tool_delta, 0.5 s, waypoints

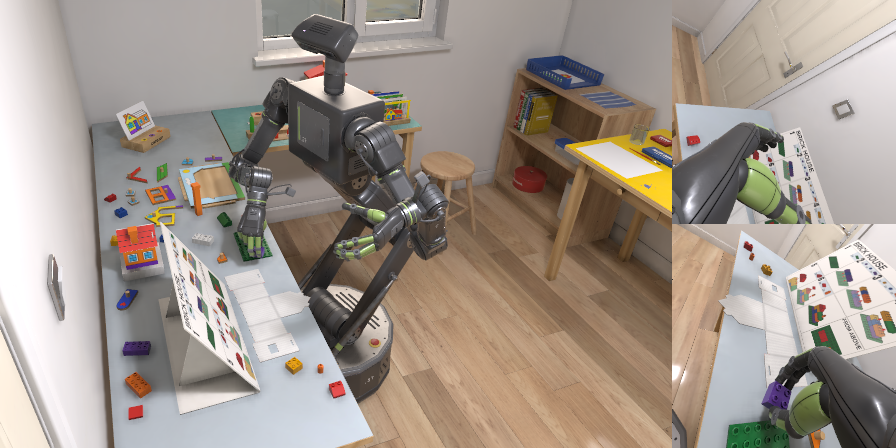R -208 1049 1398, -1 100 0, -14 0 -99, 26, tips 15 26 124, 24 67 125, 6 67 125, -10 42 56, -22 41 51. L 41 723 1057, -99 5 16, 14 -35 93, 96, tips 15 12 123, 21 -106 124, 4 -106 125, -13 -107 122, -28 -104 102. Base. Camera 1109, 2 56 83, 100 -3 0

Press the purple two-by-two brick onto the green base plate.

R482461498499501461485t502519494i499490497m499491497r500500500l500500500 L500500500 B500500500
